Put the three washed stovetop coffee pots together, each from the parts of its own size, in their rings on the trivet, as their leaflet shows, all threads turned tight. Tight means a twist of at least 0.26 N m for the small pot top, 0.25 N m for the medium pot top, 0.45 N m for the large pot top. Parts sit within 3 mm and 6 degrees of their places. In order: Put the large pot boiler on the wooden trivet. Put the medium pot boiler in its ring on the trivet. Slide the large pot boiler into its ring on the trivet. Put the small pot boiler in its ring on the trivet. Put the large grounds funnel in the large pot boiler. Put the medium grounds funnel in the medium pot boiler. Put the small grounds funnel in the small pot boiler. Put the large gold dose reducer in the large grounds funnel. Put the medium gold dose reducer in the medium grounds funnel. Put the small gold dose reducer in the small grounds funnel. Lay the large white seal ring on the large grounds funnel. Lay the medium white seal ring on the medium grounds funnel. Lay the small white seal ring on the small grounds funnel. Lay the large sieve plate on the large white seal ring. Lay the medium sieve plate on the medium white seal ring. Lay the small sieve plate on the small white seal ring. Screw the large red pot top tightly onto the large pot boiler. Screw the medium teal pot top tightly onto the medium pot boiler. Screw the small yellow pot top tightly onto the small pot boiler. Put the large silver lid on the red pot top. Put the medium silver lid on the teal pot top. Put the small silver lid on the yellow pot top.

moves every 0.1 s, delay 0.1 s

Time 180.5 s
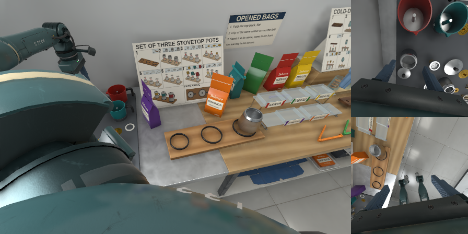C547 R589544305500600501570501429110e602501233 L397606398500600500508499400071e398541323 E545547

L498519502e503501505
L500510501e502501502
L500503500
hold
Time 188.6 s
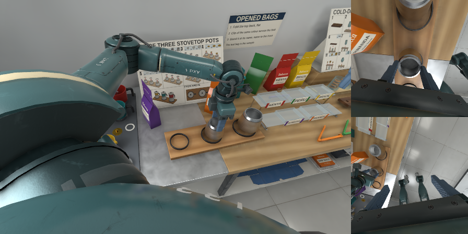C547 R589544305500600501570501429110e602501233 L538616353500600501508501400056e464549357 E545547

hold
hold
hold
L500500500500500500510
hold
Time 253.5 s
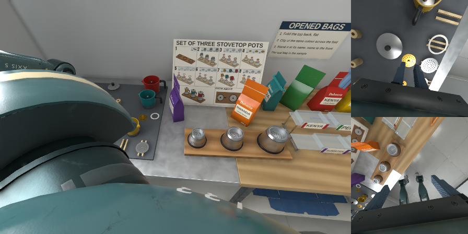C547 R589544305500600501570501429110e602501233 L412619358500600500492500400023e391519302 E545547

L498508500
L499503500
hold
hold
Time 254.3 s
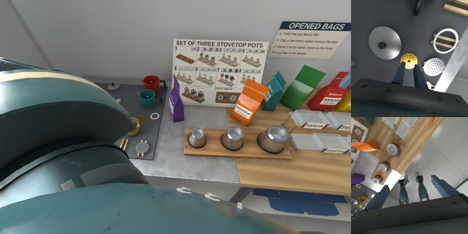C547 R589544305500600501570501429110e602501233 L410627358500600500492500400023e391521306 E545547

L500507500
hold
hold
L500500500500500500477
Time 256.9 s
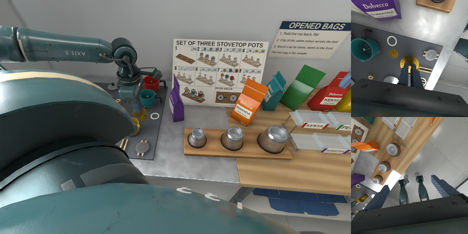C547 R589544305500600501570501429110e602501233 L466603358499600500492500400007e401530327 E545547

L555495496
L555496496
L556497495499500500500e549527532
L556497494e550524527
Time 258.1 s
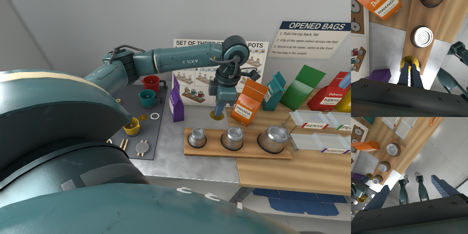C547 R589544305500600501570501429110e602501233 L538600351499600500492500400007e465557355 E545547

L555502490
L554503490
L554505490
L554506490
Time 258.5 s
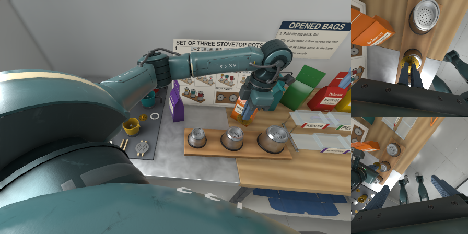C547 R589544305500600501570501429110e602501233 L561601347499600500493500400007e488557351 E545547

L552507490
L548509490
L540511491
L527512495
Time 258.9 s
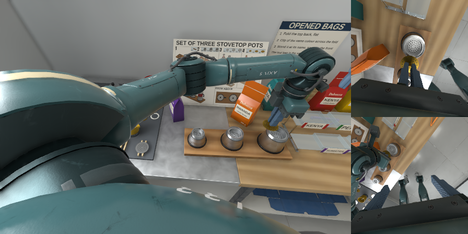C547 R589544305500600501570501429110e602501233 L583604342499600499492499400007e509555339 E545547

L515512498
L505508501
L501503501
hold
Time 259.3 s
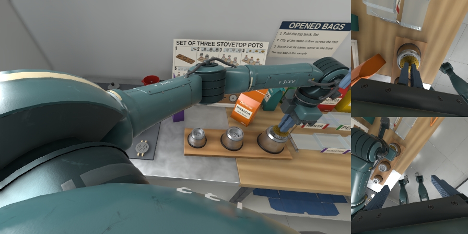C547 R589544305500600501570501429110e602501233 L591609340499600500492500400007e517554333 E545547

hold
L500501500
L500503501
L500505501
L499506501
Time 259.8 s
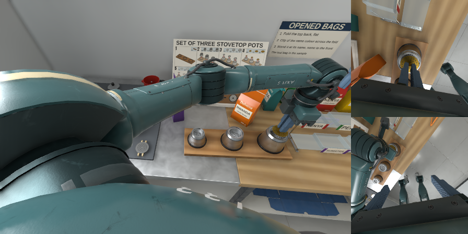C547 R589544305500600501570501429110e602501233 L591610341500600500492500400007e517555332 E545547

L499505500
L500505501
L500505500
L500505500
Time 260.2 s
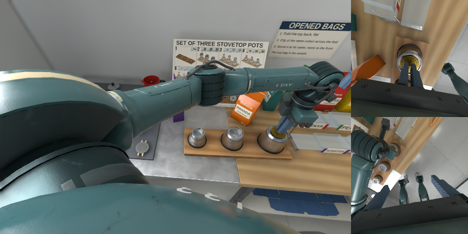C547 R589544305500600501570501429110e602501233 L591612341499600500492500400007e517556332 E545547

L500505500
L500505500
L500505500
L500505500
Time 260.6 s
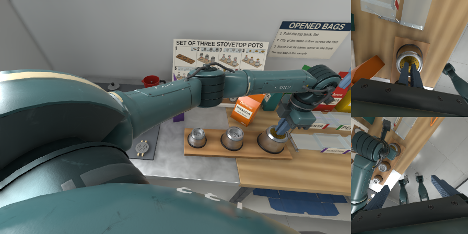C547 R589544305500600501570501429110e602501233 L591614341500600500492500400007e517557332 E545547

L500505500
L500505500
L500505500
L500504500
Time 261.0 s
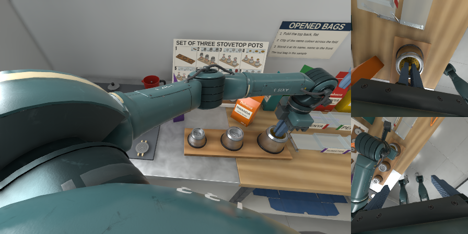C547 R589544305500600501570501429110e602501233 L591617341499600500492500400007e517558332 E545547

L501503500500500499510
L500502500500500500506
L500501500500500500500
hold
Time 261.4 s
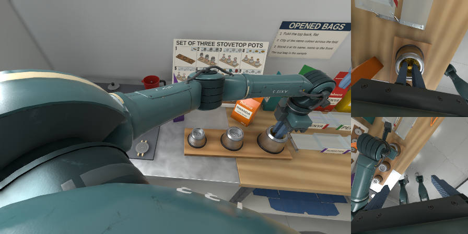C547 R589544305500600501570501429110e602501233 L591618341500600500492500400013e517558331 E545547

hold
hold
L499490500
L497481500
L483477499500497500500
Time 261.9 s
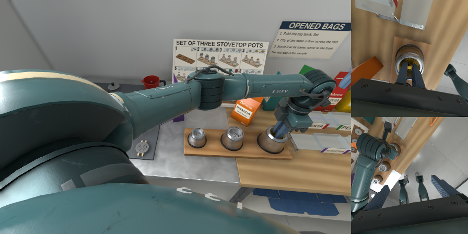C547 R589544305500600501570501429110e602501233 L591615341500600500492500400013e516557333 E545547

L466478498500494500500
L454482498500493500500
L449487498499492500509
L447490500499491501500e453509523
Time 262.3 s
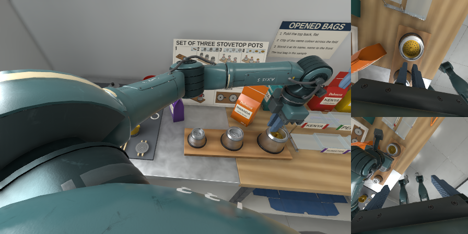C547 R589544305500600501570501429110e602501233 L576606340501600501500501400014e499558346 E545547

L446492502499491501500
L447494503499491501500
L447495504499491501500
L447496506499491501500
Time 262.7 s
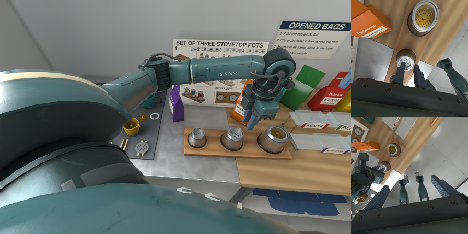C547 R589544305500600501570501429110e602501233 L556603341501600500512500401022e483560351 E545547

L446496508499491501500
L447497510500491501500
L448498511500491500500
L447500513499491500500
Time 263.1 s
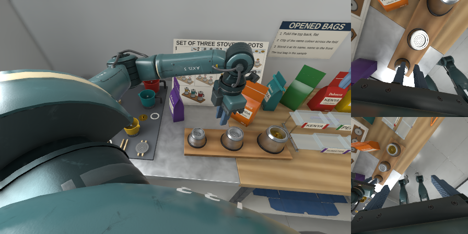C547 R589544305500600501570501429110e602501233 L531601345500600501526501404022e455559354 E545547

L447501515499491501500
L449502517500491501500
L450502518500491500500
L450503520500491500500
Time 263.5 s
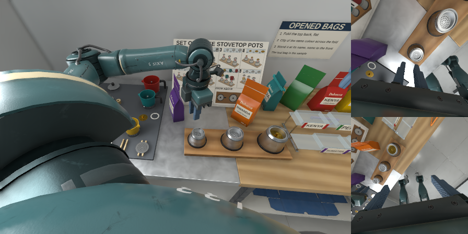C547 R589544305500600501570501429110e602501233 L511601350500600500538500407022e437555351 E545547

L451505521500491500500
L452507523500491501500
L453509524500492501500
L454511525500492500500
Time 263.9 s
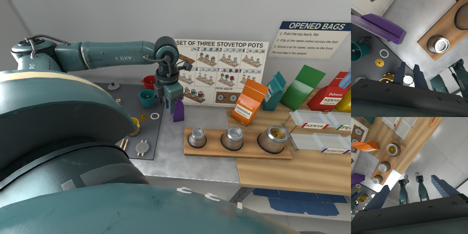C547 R589544305500600501570501429110e602501233 L490603359500600500550500413022e417545343 E545547

L455515526500492500500
L457520526500492500500
L461524525500492500500
L471527520500494500500
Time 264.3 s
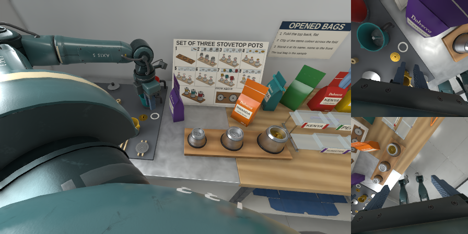C547 R589544305500600501570501429110e602501233 L471609370500600500560500420022e407536335 E545547

L480529514500496500500
L489525508
L495518504
L499509501
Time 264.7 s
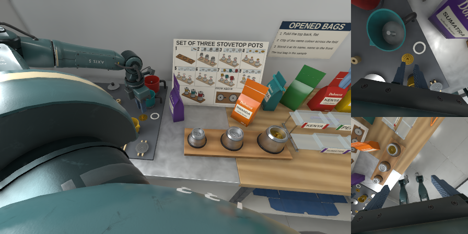C547 R589544305500600501570501429110e602501233 L461622376500600499565499424022e407536334 E545547

hold
hold
L498507500
L497514500
